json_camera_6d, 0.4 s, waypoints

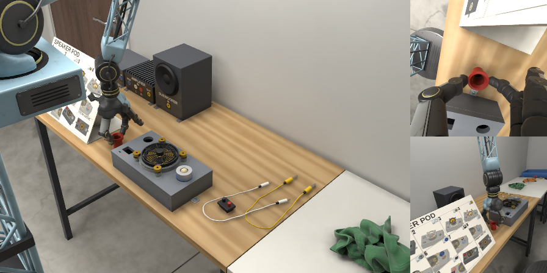R -326 -7 1639, 0 80 60, 49 -52 70, 42, tips 0 -34 176, 30 110 169, 0 31 178, -30 107 171. Base. Camera 996, 0 -82 -58
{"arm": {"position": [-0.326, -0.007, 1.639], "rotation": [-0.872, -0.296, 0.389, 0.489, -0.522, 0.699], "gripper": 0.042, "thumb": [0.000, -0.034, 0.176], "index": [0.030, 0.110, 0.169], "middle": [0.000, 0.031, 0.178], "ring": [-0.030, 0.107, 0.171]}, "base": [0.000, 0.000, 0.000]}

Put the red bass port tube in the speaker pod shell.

{"arm": {"position": [-0.312, -0.041, 1.609], "rotation": [-0.871, -0.297, 0.391, 0.491, -0.521, 0.698], "gripper": 0.027, "thumb": [0.000, -0.021, 0.172], "index": [0.030, 0.109, 0.169], "middle": [0.000, 0.010, 0.171], "ring": [-0.030, 0.109, 0.170]}, "base": [0.000, 0.000, 0.000]}
